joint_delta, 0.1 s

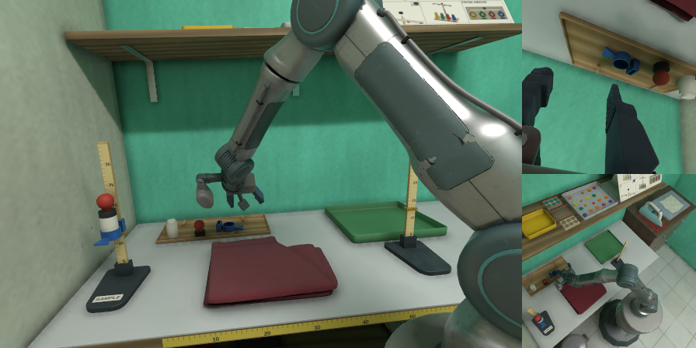R joints -22 33 105 -95 24 119, 708 168 924, 74 -14 -66, 19 98 0, 80. Torso joints 96. Base. Camera -111 369 1196, 92 -34 -21, -35 -93 -4

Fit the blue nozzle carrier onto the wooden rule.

R496558441409477549500
